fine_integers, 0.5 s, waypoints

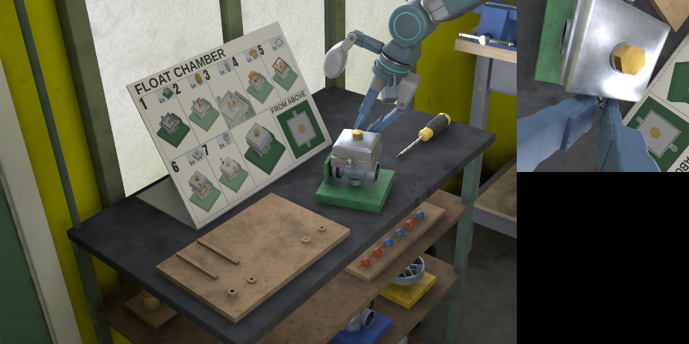R 546 45 113, 36 7 -93, 92 17 37, 8. Base. Camera 39 1119 745, 50 -69 -52, -83 -55 -7
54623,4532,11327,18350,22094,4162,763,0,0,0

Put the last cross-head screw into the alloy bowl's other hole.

54618,4546,10987,18350,22098,4155,823,-2,-22,-1
